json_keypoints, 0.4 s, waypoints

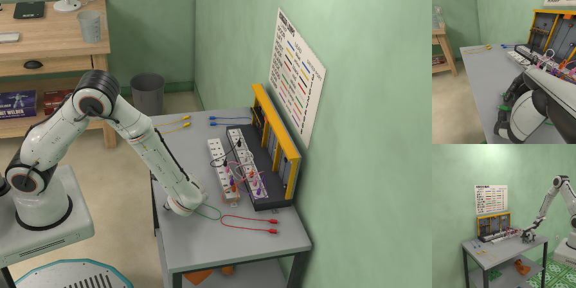R 482 -37 810, -25 42 -87, 86 50 0, 10, tips 25 44 154, 25 90 156, 9 61 105, -14 57 94, -30 55 85. Base. Camera 66 -1074 2033, 37 66 -65, 89 -45 4
{"arm": {"points": [512.0, -87.4, 914.6, 469.2, -44.3, 810.0, 495.5, -28.9, 810.0], "thumb": [24.5, 43.8, 154.5], "index": [25.0, 89.8, 156.3], "middle": [8.7, 61.2, 105.0], "ring": [-14.0, 57.0, 93.6], "little": [-29.9, 55.2, 84.5]}, "base": [0.0, 0.0, 0.000]}

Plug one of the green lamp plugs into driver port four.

{"arm": {"points": [501.7, -93.6, 910.5, 459.2, -50.5, 805.8, 485.2, -35.3, 805.9], "index": [24.9, 89.4, 156.2], "middle": [8.6, 61.4, 105.3], "ring": [-14.1, 57.7, 92.9], "little": [-29.5, 55.2, 84.5]}, "base": [-0.1, 0.1, 0.000]}
